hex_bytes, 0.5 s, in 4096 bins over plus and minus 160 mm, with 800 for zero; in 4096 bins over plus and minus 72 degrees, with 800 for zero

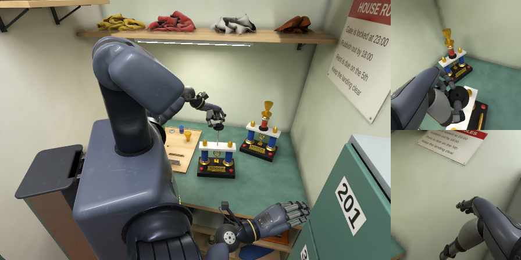R 293 589 379, 81 54 22, 52 -84 14, 96, tips 15 -12 123, 21 106 124, 4 106 125, -13 107 122, -28 104 102. L 108 528 832, 30 89 -34, -79 3 -61, 16, tips 16 -24 106, 18 -67 107, 6 -44 66, -10 -42 58, -21 -40 53. Base. Camera 1602, -1 55 83, 100 1 0

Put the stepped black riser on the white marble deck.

800800800800800800000800800800800800800800800800800800800800800800765807936800800800DBA800800800800800800800800800800800800800800800800800800
